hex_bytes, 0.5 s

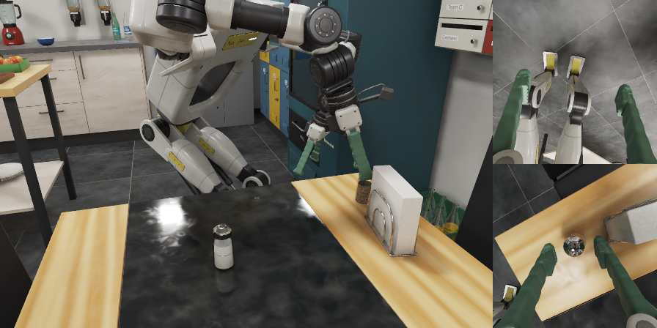R 263 367 814, 35 94 -3, -9 0 -100, 56. L 195 528 1206, -25 96 15, -52 -1 -85, 124. Camera 1222, -1 40 92, 100 3 0

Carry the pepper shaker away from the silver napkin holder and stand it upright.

8027FB8668008007FF8CB8017FE8008008007FF000
